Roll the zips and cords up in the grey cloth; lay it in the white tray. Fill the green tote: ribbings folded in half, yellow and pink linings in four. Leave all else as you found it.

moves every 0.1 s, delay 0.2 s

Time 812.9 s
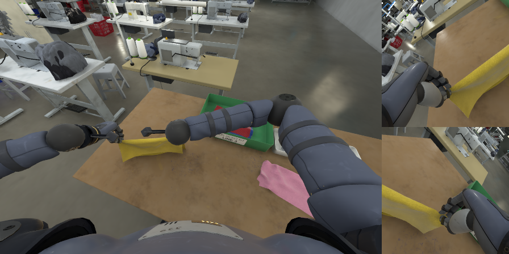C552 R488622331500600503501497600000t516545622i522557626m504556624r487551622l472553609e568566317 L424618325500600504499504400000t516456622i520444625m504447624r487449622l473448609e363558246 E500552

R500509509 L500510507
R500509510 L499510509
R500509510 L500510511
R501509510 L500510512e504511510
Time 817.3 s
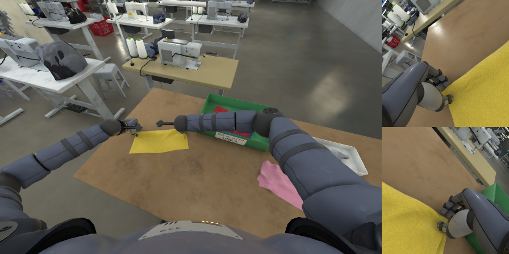C552 R489650363500600503501497600018t515530624i521563625m504562625r487562621l472565609e563577315 L424649358500600504499504400017t515469625i521438625m504438625r487438622l472436609e377586268 E500552

R499500504t500496500i500504500m500504500r500504500l500504500 L500500503i500497500
R500500504i500504500m500504500r500504500l500504500 L500500503t500504500i500496500m500496500r500496500l500496500
R500499504t500497500m500503500l500503500 L500499503t500503500m500497500r500497500
R501496505t500497500i500503500m500503500r500503500l500503500 L500496504t500504500i500497500m500497500r500496500l500496500
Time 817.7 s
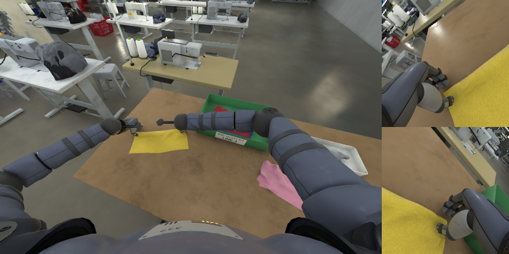C552 R488650365500600503501497600027t515526624i521568625m504568625r487568621l473570609e562577315 L424649359500600504499504400026t515473625i521433625m504433625r487432622l473431609e377587268 E500552

R500493505t500496500i500503500m500503500r500504500l500503500 L500493504i500497500m500497500r500497500l500497500
R500490504r500503500l500503500 L500490504t500504500i500497500m500497500r500497500l500497500
R500488503 L501488503l500498500
R500490501 L500491501
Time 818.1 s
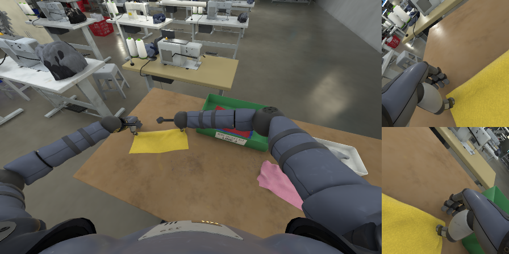C552 R488647367500600503501497600034t515522624i521572625m504572625r487573621l473574609e562576315 L424647361500600504499504400033t515477624i521429625m504429625r487428622l473426609e377586269 E500552

L500496500
R500500500
hold
R500499500t500499500i500501500m500502500r500501500l500501500 Lt501501500i500499500m500499500r500499500l500499500
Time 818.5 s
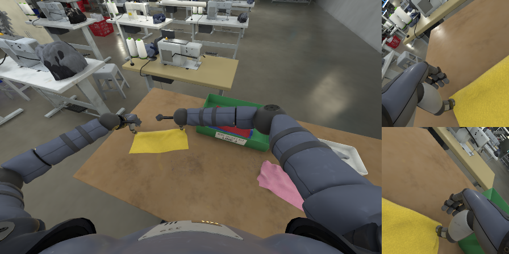C552 R488645367500600504501496600036t515521624i521572625m504572625r487573621l473575609e562574316 L424644362500600504499504400036t514479624i521428625m504428625r487427622l473425609e377585270 E500552

R500494498500498500500 L500495500500502500500
R500488496500495500500t500497500i500503500m500503500r500503500l500503500 L501489499500505500500t500503500i500497500m500497500r500497500l500497500
R500484493500492500500e510487503 L501484499500508500500
R500483492500490500500t500497500i500503500m500503500r500503500l500503500 L502482499500510500500t500503500i500497500m500497500r500497500l500497500e494486501
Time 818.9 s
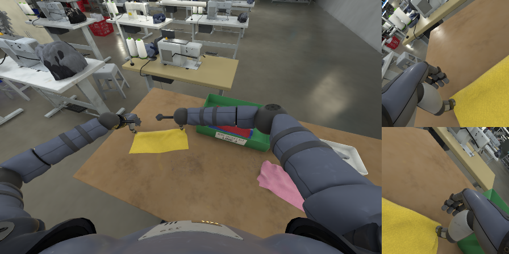C552 R488641366500600503496497600039t515520624i521574625m504574625r487575622l473577609e564573316 L424641361500600503494504400040t515480624i521426625m504426625r487425622l473423609e376584270 E500552

R499486490500487500500i500502500 L502485500500512500500i500498500r500498500
R498490488500485500500t500497500i500503500m500502500r500502500l500502500 L503490500500514500500t500502500i500497500m500498500r500498500l500497500
R497493488500484500500i500502500 L503493499500515500500t500502500i500498500r500498500l500498500
R497494488500483500500i500502500m500502500r500502500l500502500 L504494499500515500500t500502500i500498500m500498500r500498500l500498500
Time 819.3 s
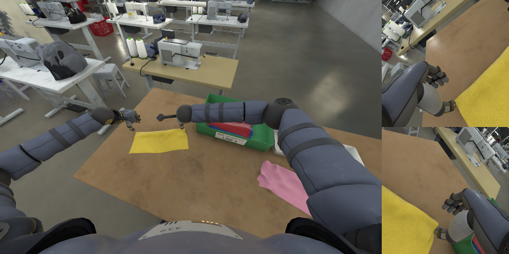C552 R488636362499600504479496598044t515518624i521576625m504577625r487577621l473579609e569568316 L425636361501600503479504402044t515483624i521424625m504424625r487423622l473421609e374579270 E500552

R496494487500483500500 L504495499500514500500
R496495487500484500500t500498500i500501500r500502500l500502500 L504495500500514500500t500502500i500499500m500498500r500498500l500499500
R496496487499484500500i500501500e508491500 L505496500500514500500i500499500
R497497487499484500500i500501500m500501500e508490500 L505496500500514500500i500499500l500499500
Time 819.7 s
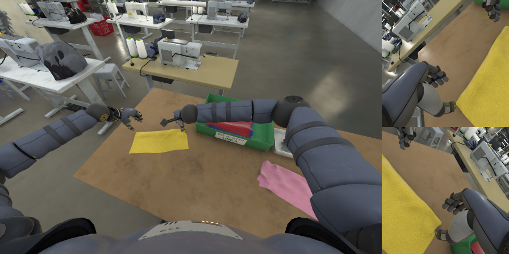C552 R486634357499600504456496590048t515516624i521578625m504579625r487579621l473581609e574566316 L427634361501600503458503409048t515484624i521422625m504422625r487421622l473419609e374577270 E500552

R496497487500484500500i500501500r500501500 L505498499500514500500i500499500m500499500
R496498487500484500500t501499500i500502500m500501500r500501500l500501500 L506498499500514500500t500501500i500498500r500499500l500498500
R497499488500484500500i500501500 L506499499500515500500i500499500
R496499488500483500500t500498500i500501500m500501500r500501500l500501500 L506499499500515500500t500502500i500499500m500499500r500499500
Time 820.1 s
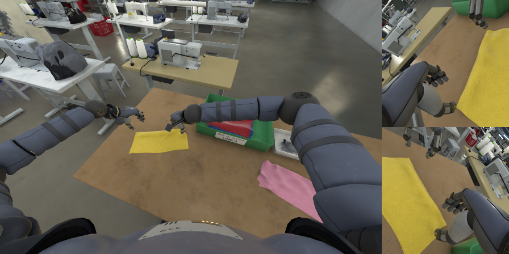C552 R484633352498600503436497577050t515514624i521579625m504580625r487580621l473582609e577562316 L429633361502600503440503420050t515486624i521421625m504420625r487420622l473418609e374576272 E500552

R495500488500483501500i500501500 L507499499500514500500i500499500r500499500
R495500489499484501500m500502500r500502500l500501500 L507500499500514500500m500499500r500499500l500499500
R495500489499484500500r500501500e497488502 L507500500500515499500i500499500m500499500
R494500489500484500500t500499500i500501500r500501500l500501500e493488503 L507500500500515500500t500501500i500499500m500499500r500499500
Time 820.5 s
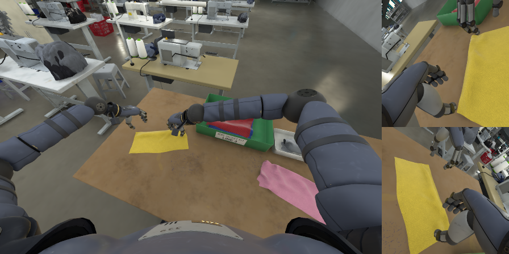C552 R482633346497600502419496558053t515513624i521581625m504581625r487581621l473583609e579560316 L432633360502600503424503435053t515487624i521419625m504419625r487419622l473417609e376578275 E500552

R493501489500484500500 L507500499500514500500m500499500
R492501489500484500500i500501500m500501500r500501500l500501500 L509501499500514500500t500501500i500499500m500499500r500498500l500499500
R492501490500483500500t500499500i500501500 L509501499500514500500r500499500
R491501491500483500500i500501500r500501500l500501500 L509502499500515500500t500501500i500499500m500499500r500499500
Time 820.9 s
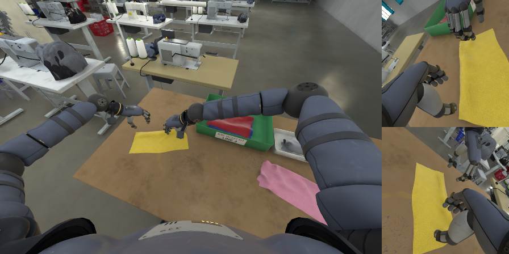C552 R479633342497600501407496538055t515512624i521581625m504582625r487582621l473584609e576555317 L435633360503600502412504452055t515488624i521419625m504418625r487418622l473416609e379579278 E500552

R491501491500484500500 L509502499500515500500
R490502490500484500500t500499500i500501500r500501500 L510502499500514500500i500499500m500499500r500499500
R491503490500485500500 L510502499500513500500
R492503492500486500500 L508502499500512500500
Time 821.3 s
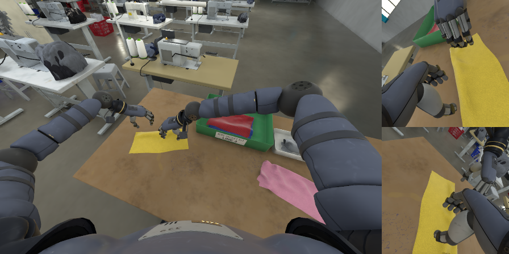C552 R475634338497600500401497514056t515511624i521582625m504582625r487583621l473585609e573557317 L439634360504600501404504473056t515489624i521418625m504418625r487417622l473415609e383581283 E500552

R493502494500488500500 L507502500500510500500
R494502495500491500500m500501500 L506502500500508500500t500501500l500499500
R495502497500493500500 L505502499500506500500
R497502497500495500500 L503502499500504500500
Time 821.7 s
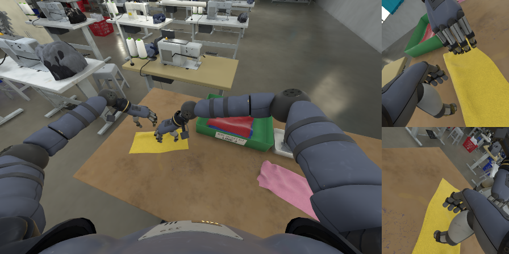C552 R472635335497600500400497495057t515511624i521583625m504583625r487583621l473585609e570562317 L443635359504600501401504489057t515489624i521417625m504417625r487416622l473414609e387583287 E500552

Re497498501
R500500499 L501500500500501501500e500496503
hold
L500499500500500500500
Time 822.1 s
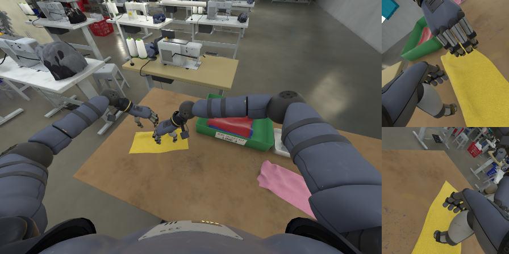C552 R471635334497600500400497492057t515511624i521583625m504583625r487583621l473585609e569563317 L443635359503600501400503492057t514489625i521417625m504417625r487416622l473414609e388582288 E500552

hold
hold
R497500500 L503501500
R495501500 L506502500
R492502499 L510502500
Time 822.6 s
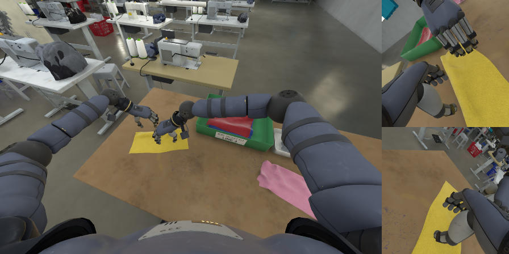C552 R471635334497600500400497492057t515511624i521583625m504583625r487583621l473585609e568563318 L444635359503600501400503492057t514489625i521417625m504417625r487416622l473414609e388582288 E500552

R489503499 L512503501500500501500
R487505499500500499500 L514505501
R485508500 L516508500
R484511499 L518511500
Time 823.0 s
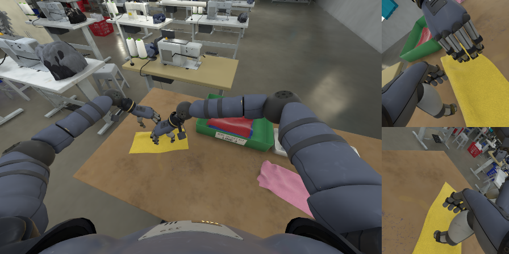C552 R467636334497600500400497492057t515511624i521583625m504583625r487583621l473585609e564564318 L448636360503600501400503492057t514489625i521417625m504417625r487416622l473414609e390583290 E500552

R483514499 L518513500
R486515500 L516515500
R489516500 L513516500
R493515500 L509516500
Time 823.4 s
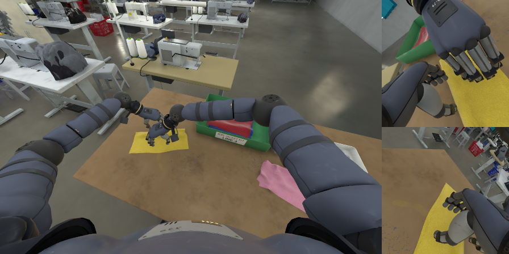C552 R460641334498600499400498492057t515511624i521583625m504583625r487583621l473585609e556569317 L455641360503600500400503492057t515489625i521417625m504417625r487416622l473414609e394586292 E500552

R496515500 L505515500
R498513500 L502513500
R500511499 L500510500
R501507500e497501500 L500508500
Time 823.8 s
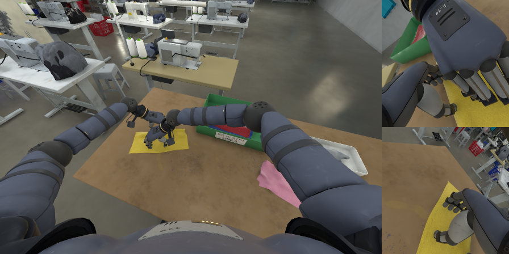C552 R457648334498600499400498492057t515511624i521583625m504583625r487583621l473585609e553574316 L458648360503600500400503492057t515489625i521417625m504417625r487416622l473414609e397589292 E500552

R500505500 L501506500
R500503500
hold
L500503500499500500500t501499500
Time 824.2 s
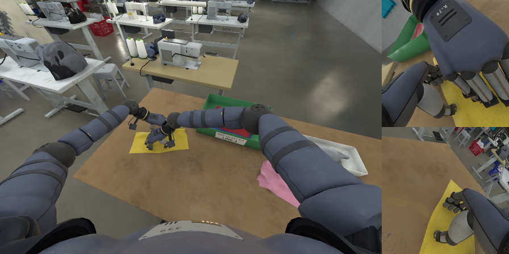C552 R457651334498600500400498492058t514510624i521583625m504583625r487583621l473585609e552574316 L458651360502600501400502492058t514490624i521417625m504417625r487416622l473414609e397590293 E500552

hold
Rt501500501
hold
hold
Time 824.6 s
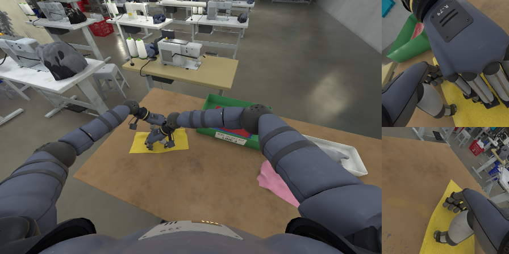C552 R457651334498600500400498492057t515511625i521583625m504583625r487583621l473585609e552574316 L458651360502600500400502492058t514490624i521417625m504417625r487416622l473414609e398590293 E500552

R500503500500500500500
R500504500 L499504499
Rt501499500r500498500l500498500 Lr500503500l500503500
Rt501504500i500497500m500499500r500494500l500494500 Lt501494500i500503500m500502500r500507500l500507500
Rt500502500i500499500m500498500r500499500l500499500 L500505500t501490500i500505500m500503500
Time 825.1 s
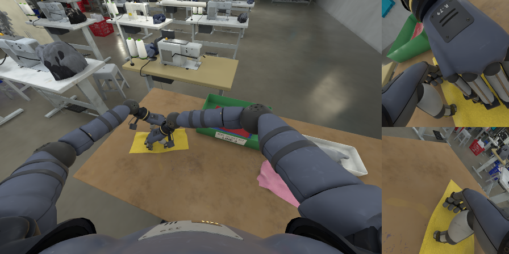C552 R457651334498600500400498492058t515510625i521583625m504583625r487583621l473585609e552574316 L458651360502600500400502492058t514490624i521417625m504417625r487417622l473414609e398590293 E500552

R501504500t501504500i500497500r500496500l500496500 Lt502487499i500507499m500504499
Rt501511499i500495500m500497500r500497500 Lt502485498i500507499m500504499r500502500l499503500
Rt501501500i500499500m501500500r500498500l500498500 Lt502486498i500507499m500505499r500503500l499504500
Rt501508500i500496500m500497500r500496500l499497500 L500504500t501493499i500504500r500504500l500505500
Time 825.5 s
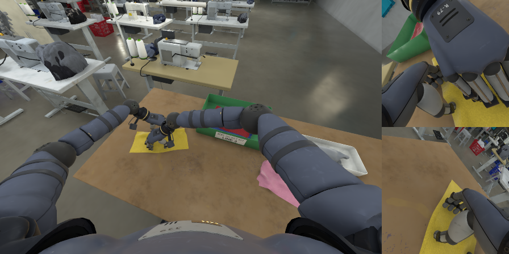C552 R457651334499600500400499492054t515511625i521580625m504581625r487578621l473580609e552574316 L458651360502600500400502492044t515481624i521424625m504421625r487423622l473421609e398590293 E500552

R500504500t501514498i499493499m500495499r500496500l499496500 Lt500499501m500503501r500505500l500505500
Rt501517498i499491499m500494499 Lm500502501r500504500
R500505500t501517497i500492499m500494499r500496500l500496500 L499504500t500503501i500499500r500501500l500501500
Rt501508499m500495500r500495500l500495500 L499505500t500506501i500497501m500499500r500496500l500496500
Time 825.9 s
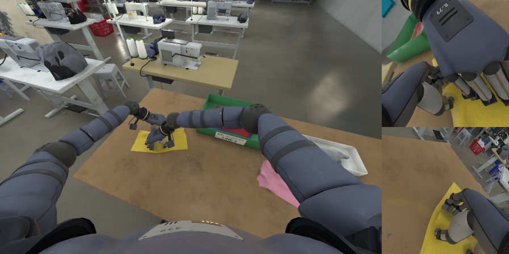C552 R457651334499600500400499492037t515522623i521572625m504576624r487574621l472576609e552574316 L458651360502600500400502492034t516475623i521428625m504425625r487428622l472427609e398590293 E500552

Rt500501500r500494500l500494500 Lt499508501i500495501m500498500r500494500l500493500
Rt500497502m500497501r500495500l500495500 Lt499509501m500497500r500494500
R501504500t500496502i500499501r500496500l500496500 Lt499510501i500497500
Rt500495502i500500501 Lt500510501i500497500
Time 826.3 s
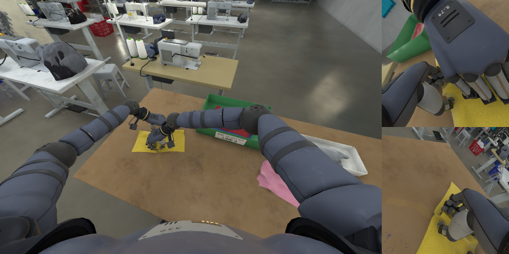C552 R457651334498600500400498492026t515529622i521569624m504572625r487568621l472570609e552574316 L458651360502600500400502492038t515477623i521425625m504423625r487423622l472421609e398590293 E500552

R501505501i500500501m500498500r500497500l500497500 L498504500t500510501
Ri500499500 Lt500504501i500499500r500503500l500503500
Rt500494501i500501500m500499500r500501500l500501500 Lt501496500i500503500m500501500r500506500l500506500
Rt499491501i500505500m500503500r500507500l500507500 L498505500t501490499i500506500m500502500l500505500
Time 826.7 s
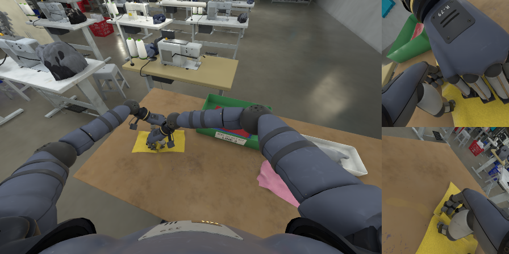C552 R457651334498600500400498492025t516529623i521568625m504570625r487565621l472567609e552574316 L459651360502600500400502492045t515483624i521422625m504422625r487422622l472421609e398590293 E500552

Rt499490501i500507500m500505500r500510500l500511500 Lt501485498i500508499m500504499
R502504500t499489501i500508500m500506500r500509500 Ll500501500
Rt500489501i500506500 L500504500t501493500m500503500r500502500l500502500
Rt500489501i500504500 Lt500500501i500502500r500503500l500504500
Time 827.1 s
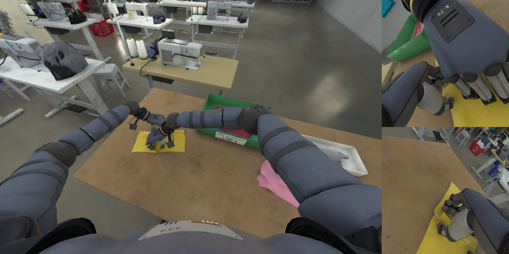C552 R457651334498600500400498492034t515525623i521573625m504574625r487574622l472576610e552574316 L458651360502600500400502492029t515470623i521428625m504426624r487428622l473426609e398590293 E500552

R501505501t500489501i500501500 Lt500503501r500504500
Rt500495501i500497500m500498500r500498500l500498500 L498504500t500504501l500503500
Rt500503500i500498500m500499500r500496500l500496500 L499505500t500505501i500500501r500501500l500501500
Rt501511499i500495500m500497500 Lt500509502i500498501r500497500l500497500
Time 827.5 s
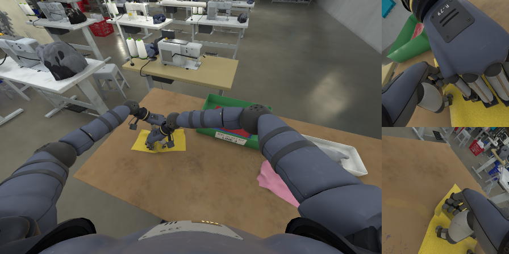C552 R457651334498600500400498492041t515520623i521576625m504576625r487575622l472577609e552574316 L459651360503600500400503492026t516469623i521430625m504427625r487432622l473429609e398591293 E500552

R502504501t501517497i500493499m500496499 Lt499510502i500497501r500495500l500495500
Rt501516497r500498500l500498500 L498505500t500510501r500495500l500495500
R500504500t501508499m500497500r500497500l500497500 Lt500511501i500496500
R500504500t500500501i500498500r500496500l500496500 Lt500512501
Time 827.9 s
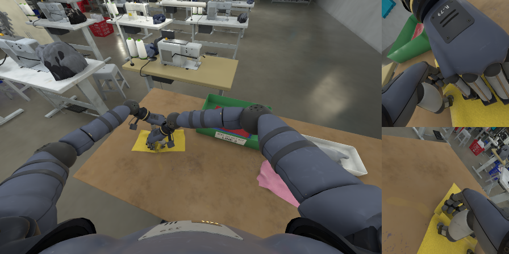C552 R457651334498600500400498492022t516534621i521570624m504571624r487571622l472574609e552574316 L459651360503600500400503492029t515472623i521429625m504427625r487427622l473425609e398591293 E500552

R501505500t499495502i500499501m500499501r500496500l500496500 Lt500511501i500497500
Rt499495502i500500501r500497500l500497500 Lt500511501
Rt499494502m500499501r500497500l500497500 L498505500
Lt500503501i500502500m500501500r500502500l500502500
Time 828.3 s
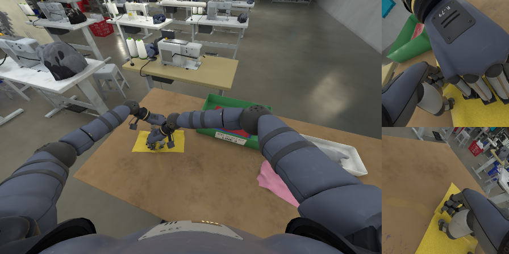C552 R457651334497600500400497492019t516535622i521568625m504570625r487567621l472569609e552575316 L459651360502600500400502492037t515479624i521426625m504427625r487426622l473424609e398590293 E500552

Rt500494501i500501500r500501500l500501500 Lt501494500i500503500r500505500l500505500
Rt499491501i500503500m500501500r500504500l500504500 Lt501486498i500507499m500503500
Rt499489502i500503501m500502500r500506500l500506500 Lt502480496i499510498m500505499r500504500
R502505501t499489502i500503501r500505500 Lr500503500l500503500
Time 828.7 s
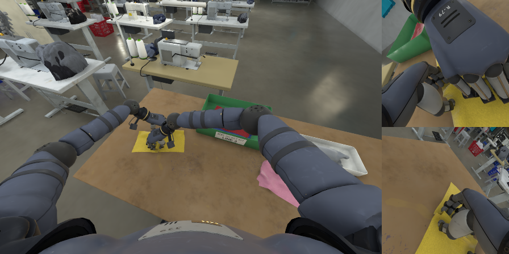C552 R457651334497600500400497492021t515532622i521568625m504569625r487567622l473569609e552575316 L458651360502600500400502492033t515477624i521429625m504428625r487430622l473428609e398590293 E500552

Rt500489502i500503501m500502501 L499504500t501493499m500504500r500504500l500504500
Rt500491502i500501500m500499500r500499500l500499500 Lt499502501i500502500r500504500l500505500
Rt500491502 L498504500t499506502i501500501r500504500
R502505500t500494501m500499500r500497500l500497500 L498505500t499506502r500503500l500503500
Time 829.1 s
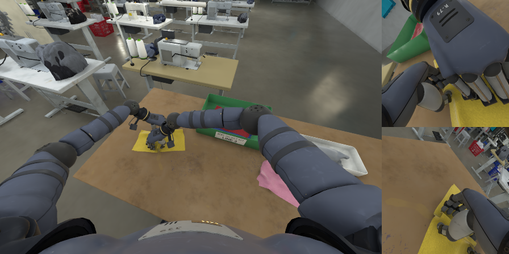C552 R457651334497600500400497492028t515527623i521570625m504570625r487571622l473573609e552574316 L459651360503600500400503492014t516463621i520436624m504434624r487435622l473433609e398591293 E500552

Rt500502500i500498500r500495500l500495500 Lt499506502i500499501l500502500
Rt501507499i500495500m500499500
Rt501513497i500492498m500497499 Lt500505502i500498501m500500501r500499500l500499500
R501506500t502517496i500490498m500495499r500498500l500498500 Lt500506502i500497501m500498501r500498500l500497500
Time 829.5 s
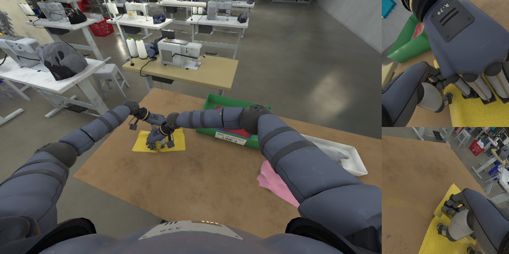C552 R457651334498600500400498492026t515528623i521569625m504570625r487566622l473568609e552574316 L459651360503600500400503492016t515466623i521436624m504434624r487437622l473436609e398591293 E500552

Ri500491498m500495499r500498500l500497500 Lt500501501i500499501m500500501r500501500l500501500
Rt501509497m500496499r500497500 Lt500496499i500502500m500501500
Rt501507498i500494499m500496500r500496500l500496500 Lt501490497i500506499m500504499
R501505501i500494499 L498505500t501488496i500507498m500504499r500502500l500502500
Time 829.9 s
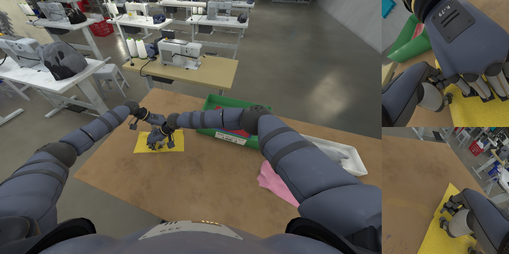C552 R457651334497600500400497492007t516541621i521562624m504564624r487564622l473565609e552575316 L459651360503600500400503492016t516466623i521436625m504434625r487437622l473435609e398591293 E500552

Rt500504499 Lt501491497
Rm500498500r500497500l500498500 Lt500496499r500502500l500502500
Rt500501500i500496499l500498500 Lt500499500i500502499
Rt499498501i500498500m500499500l500498500 Lt500501501i500502500
Rt499496502m500501501l500498500 Lt500502501i500501500
